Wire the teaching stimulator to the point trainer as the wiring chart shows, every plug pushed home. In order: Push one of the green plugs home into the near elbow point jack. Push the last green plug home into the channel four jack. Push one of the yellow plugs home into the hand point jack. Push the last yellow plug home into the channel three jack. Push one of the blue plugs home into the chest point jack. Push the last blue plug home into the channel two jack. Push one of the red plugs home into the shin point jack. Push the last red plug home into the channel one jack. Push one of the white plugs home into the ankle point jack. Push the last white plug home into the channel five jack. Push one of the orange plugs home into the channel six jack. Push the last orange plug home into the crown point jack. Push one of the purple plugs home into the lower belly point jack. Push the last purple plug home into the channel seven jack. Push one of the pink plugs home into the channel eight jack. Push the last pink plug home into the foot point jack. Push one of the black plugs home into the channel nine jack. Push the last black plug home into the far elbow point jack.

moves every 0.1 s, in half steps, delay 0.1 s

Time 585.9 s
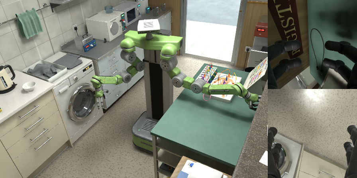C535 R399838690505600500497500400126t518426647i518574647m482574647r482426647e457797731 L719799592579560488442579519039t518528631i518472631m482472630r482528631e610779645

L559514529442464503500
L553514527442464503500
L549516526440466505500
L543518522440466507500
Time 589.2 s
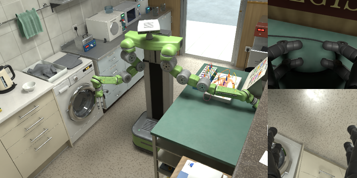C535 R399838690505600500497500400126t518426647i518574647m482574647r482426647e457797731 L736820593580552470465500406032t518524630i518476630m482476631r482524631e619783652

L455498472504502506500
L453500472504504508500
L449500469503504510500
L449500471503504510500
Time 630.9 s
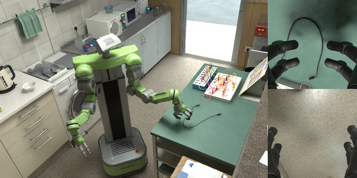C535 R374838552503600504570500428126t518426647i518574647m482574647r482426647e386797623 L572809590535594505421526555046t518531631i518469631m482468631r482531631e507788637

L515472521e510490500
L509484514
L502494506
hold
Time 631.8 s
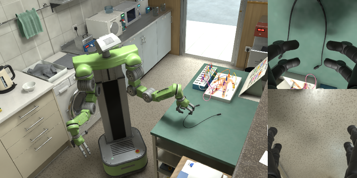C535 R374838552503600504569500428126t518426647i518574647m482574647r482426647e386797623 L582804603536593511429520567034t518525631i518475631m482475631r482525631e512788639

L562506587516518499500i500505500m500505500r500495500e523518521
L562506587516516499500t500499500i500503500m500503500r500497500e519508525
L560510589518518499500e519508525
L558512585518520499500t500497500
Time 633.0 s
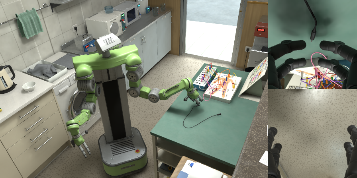C535 R374838552503600504569500428126t518426647i518574647m482574647r482426647e386797623 L605809634541588523452500588022t518519631i518481631m482481631r482519631e521796647

L517526513507508482500
L517530515509510478500
L513530513509510478500
L508528508509510480500
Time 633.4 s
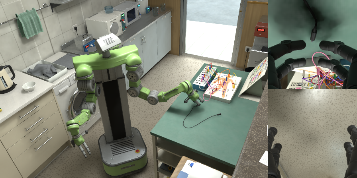C535 R374838552503600504569500428126t518426647i518574647m482574647r482426647e386797623 L609815636553581524457501590022t518519631i518481631m482481631r482519631e516806649

L506526506509510480500
L502522504509508482500
L500520502509508484500
L498510500504506490500
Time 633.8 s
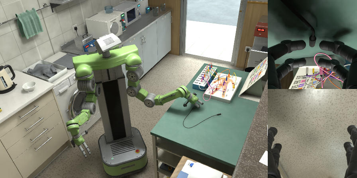C535 R374838552503600504569500428126t518426647i518574647m482574647r482426647e386797623 L611821637566571525464500593022t518519631i518481631m482481631r482519631e509813651

hold
L500504500500500498500t500501500
hold
hold
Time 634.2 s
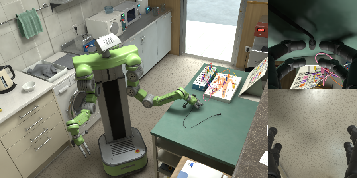C535 R374838552503600504569500428126t518426647i518574647m482574647r482426647e386797623 L611821637568569525465500594021t518519630i518482630m482481631r482519631e508814652

L502502502
Lt500497501i500502501m500503500r500497500
L502504504t500495501i500504501m500505500r500495500
Lt500495500i500505500m500505500r500495500
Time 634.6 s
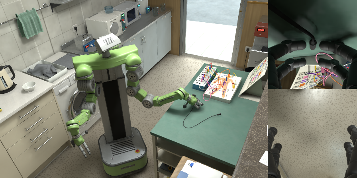C535 R374838552503600504569500428126t518426647i518574647m482574647r482426647e386797623 L611821637568569525465500594017t518516631i518483630m482483631r482517631e508814652

Lt500496500i500505500m500505500r500495500
Lt500497500i500505500m500505500r500495500
Li500505501m500505500r500495500
Lt500502501i500500501m500505500r500495500
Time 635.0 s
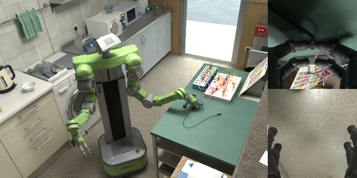C535 R374838552503600504569500428126t518426647i518574647m482574647r482426647e386797623 L611821637568569525465500594009t518513630i518488631m482489631r482511631e508814652

Lt500502500i500499500m500505500r500495500
L500504502m500505500r500495500
Lt500496499i500506498m500504497r500496497
Lt500492497i500511495m500509493r500491493
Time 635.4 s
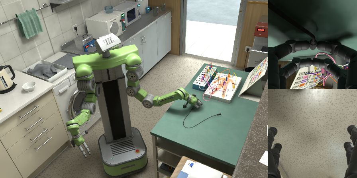C535 R374838552503600504569500428126t518426647i518574647m482574647r482426647e386797623 L612821637568569525465500594009t518514630i518488630m482493631r482507631e508814652

Lt500490495i500516492m500513490r500487490
L500502502
L500494502t500490494i500516491m500513491r500487491
L500486502r500487492
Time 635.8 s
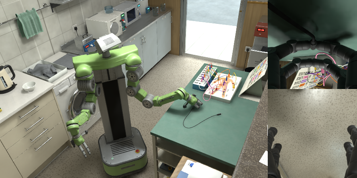C535 R374838552503600504569500428126t518426647i518574647m482574647r482426647e386797623 L612821637568569525465500594006t518512630i518490630m482494629r482506629e508813652

L500476502t500491495i500514492m500511493r500489493
L498468502t500494497i500509495m500507496r500493496
L498456500t500495497i500508496m500505497r500495497
L498452500
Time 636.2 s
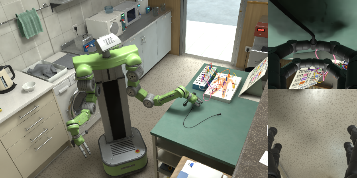C535 R374838552503600504569500428126t518426647i518574647m482574647r482426647e386797623 L612814637568569525465500594006t518512630i518490631m482494629r482506629e510811651

L500470502t500495498
L500490502
hold
hold
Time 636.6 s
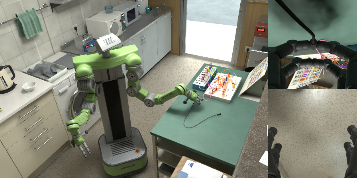C535 R374838552503600504569500428126t518426647i518574647m482574647r482426647e386797623 L612810637568569525465500594006t518512631i518490631m482494629r482506629e512809650

L506488506488488497500
L515478511476478493500
L517474515472476491500
L517476519472476491500
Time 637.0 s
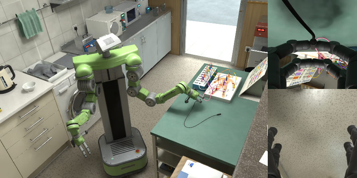C535 R374838552503600504569500428126t518426647i518574647m482574647r482426647e386797623 L615807639567570524453515587006t518512631i518490631m482494629r482506629e515807650

L515476523472476493500
L515478529472476493500
L514480533472476491500
Re500498500 L512482537472476491500t500495497e515498513
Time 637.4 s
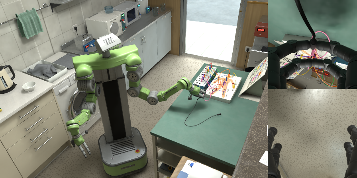C535 R374838552503600504569500428126t518426647i518574647m482574647r482426647e386797623 L618802645567571522440535572006t518512631i518490631m482494629r482506629e518804652

L510482541472476493500
L508482542472476493500
L508482544472476493500
L506486544472476493500
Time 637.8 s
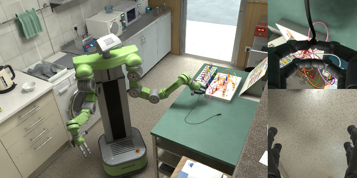C535 R374838552503600504569500428126t518426647i518574647m482574647r482426647e386797623 L621799654567572519431552550006t518512631i518490631m482494629r482506629e521803655

L506486546472476493500
L506488548472474495500
L504488548472474495500
L504490548472476493500
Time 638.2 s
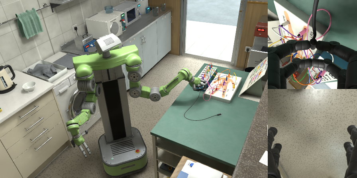C535 R374838552503600504569500428126t518426647i518574647m482574647r482426647e386797623 L622797664567572517426563524006t518512631i518490631m482494629r482506629e522801660

L502490548472476493500
L502492546474474495500
L502492546474474495500
L502492546472476495500
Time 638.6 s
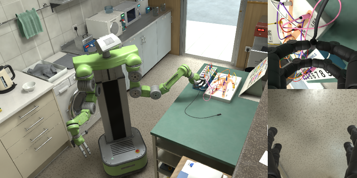C535 R374838552503600504569500428126t518426647i518574647m482574647r482426647e386797623 L623795674567573515427568496006t518512631i518490631m482494629r482506629e523799664

L500494544472476497500
L500494542472474495500
L500496540474474495500
L500498538474474497500
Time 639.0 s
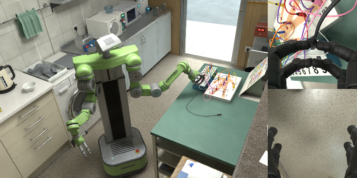C535 R374838552503600504569500428126t518426647i518574647m482574647r482426647e386797623 L624794683567573512433567468006t518512631i518490631m482494629r482506629e524798669

L500498534472476497500
L500498534472474495500
L499500530474474497500
L499500528474474497500m500506497r500494497
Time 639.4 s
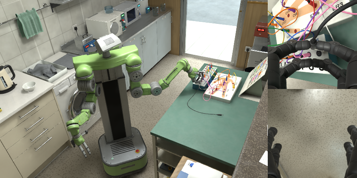C535 R374838552503600504569500428126t518426647i518574647m482574647r482426647e386797623 L624794690566574510443558442006t518512631i518490631m482494629r482506629e524796672

L501502524472474497500
L501502522472474497500
L501502518474476497500
L501502516474476497500
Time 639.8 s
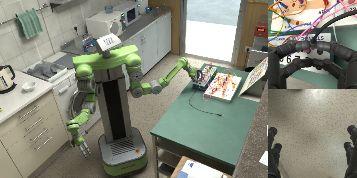C535 R374838552503600503569500428126t518426647i518574647m482574647r482426647e386797623 L625795695566575507458545421006t518512631i518490631m482494630r482506629e524794674

L501504514472474499500
L502504508472474499500
L500506506474474499500
L500506506474474499500t500494496i500510494m500508495r500492495
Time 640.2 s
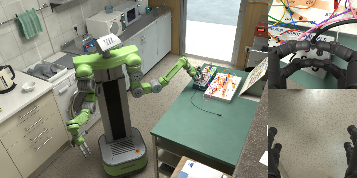C535 R374838552503600503569500428126t518426647i518574647m482574647r482426647e386797623 L626797697566575504478525406006t518512631i518490631m482494629r482506629e524793676

L500506504472474499500t500493496i500512494m500509495r500491495
L500506500472474499500i500510495m500508496r500492496
L500506498474474499500i500512494m500509495r500491495
L500506496476476499500t500492495i500513492m500511493r500489493
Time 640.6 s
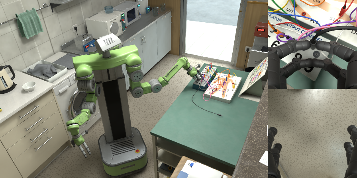C535 R374838552503600503569500428126t518426647i518574647m482574647r482426647e386797623 L626799697565576502498505400006t518512631i518490631m482494630r482506630e523792676

L498504498484486499500t500491494i500515491m500512492r500488492
Lt500494496i500510494m500508495r500492495
Lt500495498i500508496m500505497r500495497
hold
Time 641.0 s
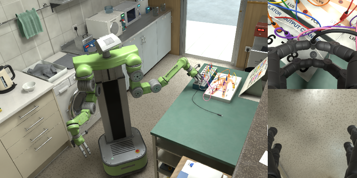C535 R374838552503600503569500428126t518426647i518574647m482574647r482426647e386797623 L626799696565576501502500400006t518512631i518490631m482494630r482506630e523792676

L498500500t500496498i500507496
L492506498i499506497m500504498r500496498
L486516497t500497498i499505497m500503498r500497498
L486522497m500502499r500498499
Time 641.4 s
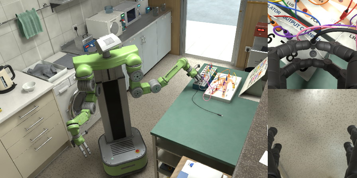C535 R374838552503600503569500428126t518426647i518574647m482574647r482426647e386797623 L625801696565576501502500400007t518512631i518490631m482494630r482506630e521793676

L490522500i499504497
L496512500i499504498r500498499
Lt500498499i499504498
Li499504498
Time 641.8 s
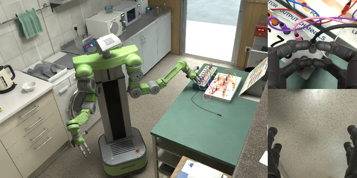C535 R374838552503600503569500428126t518426647i518574647m482574647r482426647e386797623 L624804696565576501502500400007t518512631i518489631m482494630r482506630e519795675

hold
hold
hold
hold
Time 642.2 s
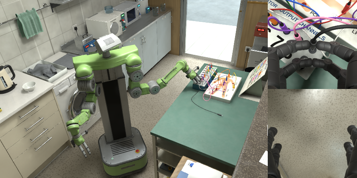C535 R374838552503600503569500428126t518426647i518574647m482574647r482426647e386797623 L624804696565576501501500400007t518513631i518489631m482494630r482506630e520795675

L496500502
L496504502
L498508500
L498510500
L496506502502498508500
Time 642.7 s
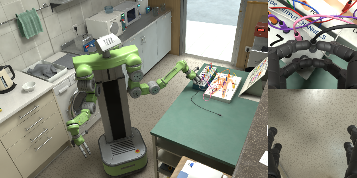C535 R374838552503600503569500428126t518426647i518574647m482574647r482426647e386797623 L624806696565576501501500400007t518513631i518489631m482494630r482506630e519796675

L494500502501498516500
L492498500499500520500
L494498500499500520500
L496498502
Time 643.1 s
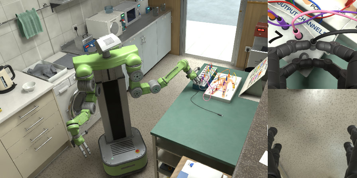C535 R374838552503600504569500428126t518426647i518574647m482574647r482426647e386797623 L623807696556583502502500400007t518512631i518490631m482494630r482506630e523791676

L498498502500500504500
hold
hold
hold
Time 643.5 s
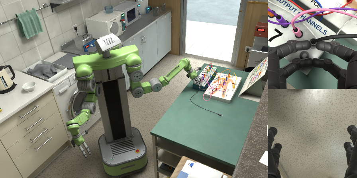C535 R374838552503600503569500428126t518426647i518574647m482574647r482426647e386797623 L622807696553585502502501400007t518512631i518490631m482494630r482506630e524790676

hold
L498500500
Lt501497498i499503499
Li499503499
Li499503499
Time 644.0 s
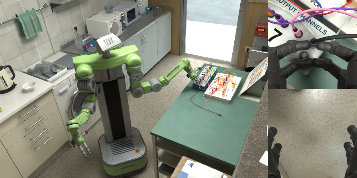C535 R374838552503600503569500428126t518426647i518574647m482574647r482426647e386797623 L622807696553585502502501400007t519512631i518490631m482494630r482506630e524790676

Li499504499
Li499504498
L498502502500500502500t499496498i499507497m500505498r500495498
L498504502500500508500t499493496i499510494m500508495r500492495
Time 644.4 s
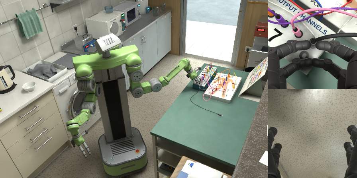C535 R374838552503600503569500428126t518426647i518574647m482574647r482426647e386797623 L622807696553585502502501400006t519512630i518490631m482494630r482506630e524790676

L498508500500500510500i499511494m500509494r500491494
L498510500499500512500t500491495i499513493m500511493r500489493
L498510500500500510500t500490494i499516491m500513491r500487491
Lt500488493i499518489m500515490r500485490
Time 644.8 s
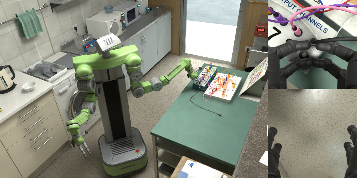C535 R374838552503600504569500428126t518426647i518574647m482574647r482426647e386797623 L622808696546589502502501400006t518512630i518490631m482494629r482506629e527787676

Lt500487492i499520487m500517488r500483488
L498504500500500502500t501485490i499522485m500519486r500481486
Li499523484m500520485r500480485
Li499523483
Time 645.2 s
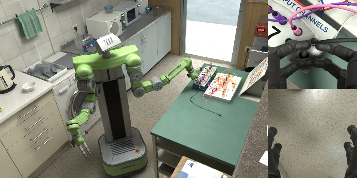C535 R374838552503600503569500428126t518426647i518574647m482574647r482426647e386797623 L622808696545589502502501400006t519512631i518490631m482494629r482506629e527787676

Li499523483
Lt499487491i499520487m500517488r500482488
L498502500t499494496i500509495m500508495r500492495
L498498500t500501500i500500501m500501500r500499500
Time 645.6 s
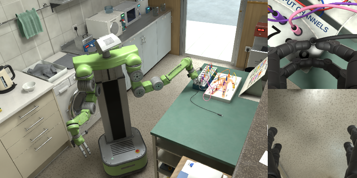C535 R374838552503600503569500428126t518426647i518574647m482574647r482426647e386797623 L622808696545589502502501400006t519512631i518490631m482494629r482506629e527786676

L500490500500500510500i500499500m500499500r500501500
L504478500499500524500t500502500i500498500m500498500r500502500
L506470500498500532500t500503500i500497500m500498500r500502500
L504470500498500532500t500505500i500495500m500495500r500505500
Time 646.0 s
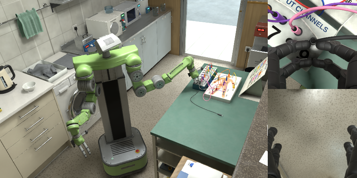C535 R374838552503600504569500428126t518426647i518574647m482574647r482426647e386797623 L622805696534594501502500400009t519514631i518488631m482492630r482508630e535776677

L500480500499500522500i500495499m500493500r500507500
Lt500501500i500497500m500493501r500507501
Li500499500
Lt499495500i500502500m500501501r500499501
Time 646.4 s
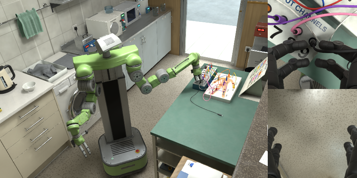C535 R374838552503600503569500428126t518426647i518574647m482574647r482426647e386797623 L622803695521598501502500400017t519517631i518484631m482486630r482514630e539769678

Lt500493500i500505500m500505500r500495500
L498498502t500494500i500505500
Lt500499499i500502499m500502499r500498499
Lt500496497i500508496m500507496r500493496
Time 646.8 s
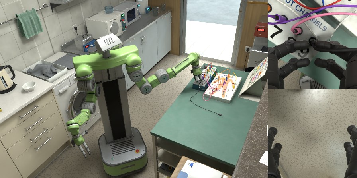C535 R374838552503600503569500428126t518426647i518574647m482574647r482426647e386797623 L622802696521598501502500400007t519511631i518488631m482489631r482511631e539769678

Lt500501499i500501499m500501499r500499499
Lt500497498i500506497m500506497r500494497
Lt500496498i500507497m500506498r500494498
Lt500498500i500504499m500503500r500497500
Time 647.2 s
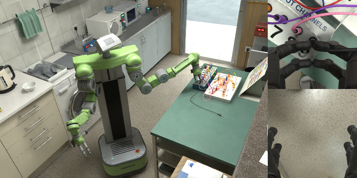C535 R374838552503600503569500428126t518426647i518574647m482574647r482426647e386797623 L622802696521598501502500400002t519510629i518491629m482493628r482507628e539770678

L498508500
L498522500i500502500m500501500r500499500
L496532500
L496540500
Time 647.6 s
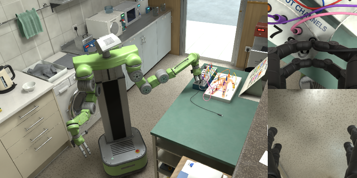C535 R374838552503600503569500428126t518426647i518574647m482574647r482426647e386797623 L622803695522597501502500400003t519510629i518491629m482493629r482507629e539771678

L498538502
Li500504500
Lt500497501i500505500m500503499r500497499
L500528500500500506500i500506500m500504498r500496498
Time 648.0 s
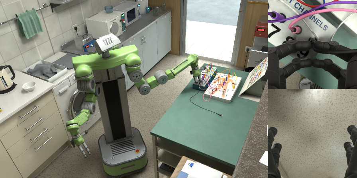C535 R374838552503600504569500428126t518426647i518574647m482574647r482426647e386797623 L622805695524597501502501400003t519510628i518490628m482494629r482506629e538773677

Li500506500
L500518500t500498501i500504500m500502498r500498498
L500508502t500503502i500498501m500495500r500505500
L500496500t500507502i500494502m500490501r500510501
L500484500t500503503i500497503m500494502r500506502
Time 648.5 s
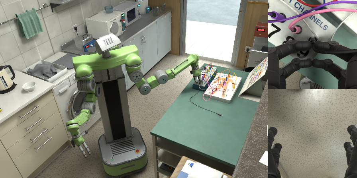C535 R374838552503600503569500428126t518426647i518574647m482574647r482426647e386797623 L622805695522598501502500400007t519512629i518489629m482490629r482510629e538771677

L498476500t500507502i500492502m500492501r500508501
L496474502t500510501i500489501m500489501r500511501
L496472502t500515501i500485500m500485500r500515500
L498474500t500515503i500484503m500483503r500517503
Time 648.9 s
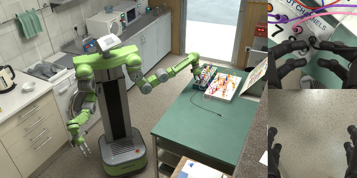C535 R374838552503600504569500428126t518426647i518574647m482574647r482426647e386797623 L622800695521598501502501400030t519524631i518478631m482478631r482522631e539767678

L500484500i500488502
L498494500t500504499i500495499m500495499r500505499
L498494502t500504503i500494505m500494505r500506505e502502500
L498488502t500507509i500490513m500490513r500510513e502498500
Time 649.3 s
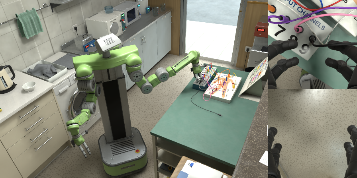C535 R374838552503600503570500428126t518426647i518574647m482574647r482426647e386797623 L622797695521598501502501400054t519535634i518465635m482464635r482536635e540766678

L498486500t500514514i500487514m500487514r500513514e502494500
L498484500t500512510i500490509m500490509r500510509e502494500
L498486500i500495503m500495503r500505503
L498486502
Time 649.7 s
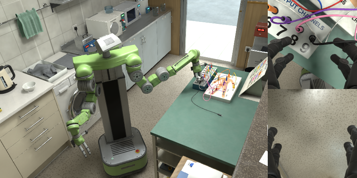C535 R374838552503600503569500428126t518426647i518574647m482574647r482426647e386797623 L622795695521598501502500400079t519547647i518452647m482452647r482548647e540765678

L498486502
L498486500
L498484500
L498484500
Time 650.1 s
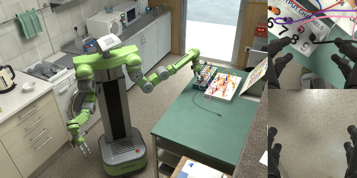C535 R374838552503600503569500428126t518426647i518574647m482574647r482426647e386797623 L622792695521598501502500400080t519548647i518452647m482452647r482548647e541762678

L496482502498490498500e502496502
L498476502494478496500e500494502
L496476502490472496500e498492504
L492482506490472496500
